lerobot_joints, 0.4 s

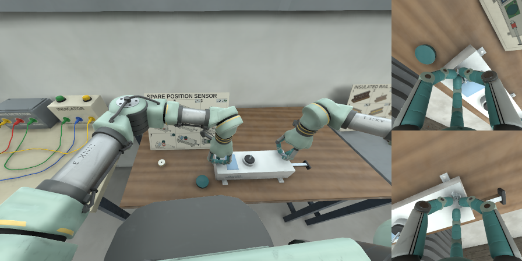R joints 103 76 -116 109 -118 90 -28, 403 -449 93, 0 0 -100, -83 -55 0, 17, tips 0 -17 146, 13 7 145, -16 8 146. L joints 88 -7 -98 89 -123 98 52, 400 -138 91, 0 -1 -100, 97 -26 1, 5, tips 0 13 145, 6 -5 142, -9 -4 142. Torso joints 411. Base. Head -6 46. Camera 105 -10 598, 69 -7 -72, -10 -100 0
{"right_j1.pos": 103.0, "right_j2.pos": 76.1, "right_j3.pos": -116.3, "right_j4.pos": 108.7, "right_j5.pos": -118.4, "right_j6.pos": 90.3, "right_j7.pos": -28.0, "right_grip.pos": 12, "right_thumb_x.pos": 0.0, "right_thumb_y.pos": -16.7, "right_thumb_z.pos": 145.8, "right_index_x.pos": 12.5, "right_index_y.pos": 6.5, "right_index_z.pos": 144.8, "right_middle_x.pos": -16.3, "right_middle_y.pos": 8.5, "right_middle_z.pos": 146.3, "left_j1.pos": 87.8, "left_j2.pos": -7.1, "left_j3.pos": -98.2, "left_j4.pos": 89.4, "left_j5.pos": -122.5, "left_j6.pos": 98.1, "left_j7.pos": 52.0, "left_grip.pos": 3, "left_thumb_x.pos": 0.0, "left_thumb_y.pos": 13.4, "left_thumb_z.pos": 144.7, "left_index_x.pos": 6.5, "left_index_y.pos": -4.8, "left_index_z.pos": 141.8, "left_middle_x.pos": -8.8, "left_middle_y.pos": -3.5, "left_middle_z.pos": 142.1, "t1.pos": 411.5, "forward.pos": 0.0, "left.pos": 0.0, "turn_left.pos": 0.0, "pan.pos": -5.6, "tilt.pos": 45.8}

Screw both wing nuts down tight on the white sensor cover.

{"right_j1.pos": 102.7, "right_j2.pos": 76.0, "right_j3.pos": -116.5, "right_j4.pos": 108.4, "right_j5.pos": -118.3, "right_j6.pos": 89.9, "right_j7.pos": -28.1, "right_grip.pos": 19, "right_thumb_x.pos": 0.0, "right_thumb_y.pos": -18.9, "right_thumb_z.pos": 146.9, "right_index_x.pos": 21.0, "right_index_y.pos": 13.2, "right_index_z.pos": 149.2, "right_middle_x.pos": -16.1, "right_middle_y.pos": 9.6, "right_middle_z.pos": 146.8, "left_j1.pos": 91.6, "left_j2.pos": -7.9, "left_j3.pos": -103.1, "left_j4.pos": 87.4, "left_j5.pos": -114.9, "left_j6.pos": 91.1, "left_j7.pos": 7.0, "left_grip.pos": 5, "left_thumb_x.pos": 0.0, "left_thumb_y.pos": 15.2, "left_thumb_z.pos": 143.9, "left_index_x.pos": 7.9, "left_index_y.pos": -4.5, "left_index_z.pos": 141.3, "left_middle_x.pos": -9.3, "left_middle_y.pos": -5.1, "left_middle_z.pos": 142.4, "t1.pos": 411.3, "forward.pos": 0.0, "left.pos": -0.1, "turn_left.pos": 0.0, "pan.pos": -5.6, "tilt.pos": 45.8}
